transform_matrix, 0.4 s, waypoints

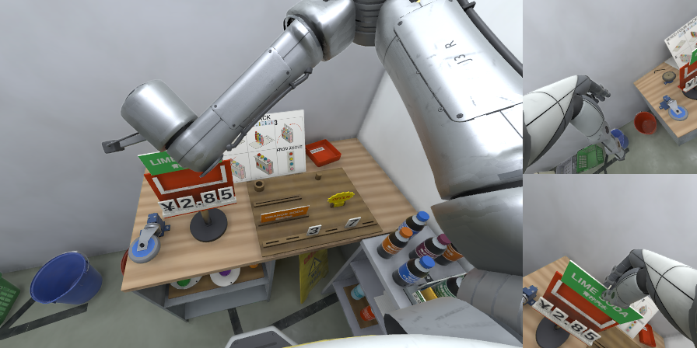R 564 105 1255, 19 -1 -98, 97 14 19, 0, tips 17 42 134, 24 57 135, 6 56 135, -11 54 132. L 418 532 1414, 0 0 -100, -100 0 0, 104, tips 9 10 133, 25 -112 135, 7 -113 135, -11 -113 131. Base. Head -12 48. Camera 131 -11 1608, 65 -14 -75, -21 -98 0
right matrix: -0.138 0.971 0.193 0.564 0.990 0.142 -0.008 0.105 -0.035 0.190 -0.981 1.255; gripper: 0.000; thumb: 0.017 0.042 0.134; index: 0.024 0.057 0.135; middle: 0.006 0.056 0.135; ring: -0.011 0.054 0.132
left matrix: 0.000 -1.000 -0.002 0.418 -1.000 0.000 -0.001 0.532 0.001 0.002 -1.000 1.414; gripper: 0.104; thumb: 0.009 0.010 0.133; index: 0.025 -0.112 0.135; middle: 0.007 -0.113 0.135; ring: -0.011 -0.113 0.131
base: 0.000 0.000 0.000
head: -0.210 0.839

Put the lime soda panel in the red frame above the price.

right matrix: -0.132 0.973 0.188 0.571 0.990 0.137 -0.015 0.105 -0.041 0.184 -0.982 1.245; thumb: 0.017 0.054 0.129; index: 0.023 0.049 0.132; middle: 0.006 0.054 0.134; ring: -0.011 0.054 0.131
left matrix: 0.000 -1.000 -0.002 0.419 -1.000 0.000 -0.002 0.530 0.002 0.002 -1.000 1.414
